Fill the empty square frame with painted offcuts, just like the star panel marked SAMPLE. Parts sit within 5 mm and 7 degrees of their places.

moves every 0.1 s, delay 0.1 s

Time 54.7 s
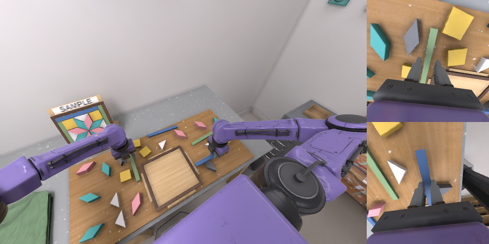C550 R536664330500600501548500412018e610576308 L432664325500600500587500549034e398574257

R444500469
R448499462
R453500456
R458502451e445506535
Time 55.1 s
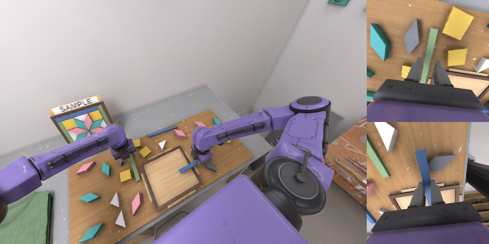C550 R517664321500600501548501412018e594576326 L432664325500600500587500549034e398574256

R463505448e443512529
R469508447
R475510449 L500500500
R482509460
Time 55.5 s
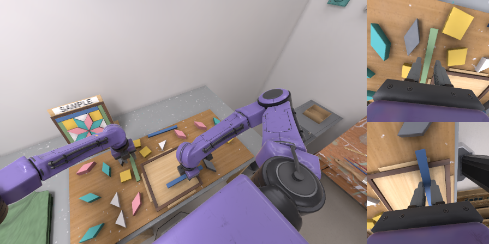C550 R504665304500600501548501412018e574579337 L432665325500600500587500549034e398574257

R489508472
R495505485
hold
hold
